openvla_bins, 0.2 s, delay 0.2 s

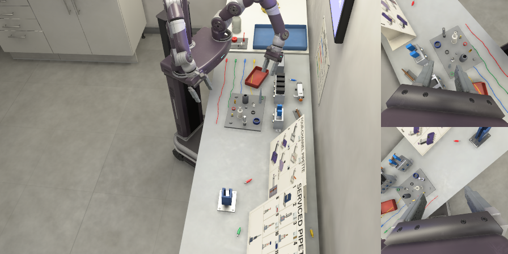R 70 -173 1889, 44 74 50, -64 65 -40, 94. L 451 -321 2111, -28 90 33, -61 -43 67, 52. Base. Camera 1707, -10 -64 -76

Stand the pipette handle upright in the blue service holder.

128 128 128 128 128 128 255 161 131 144 135 111 109 140 128 128 128
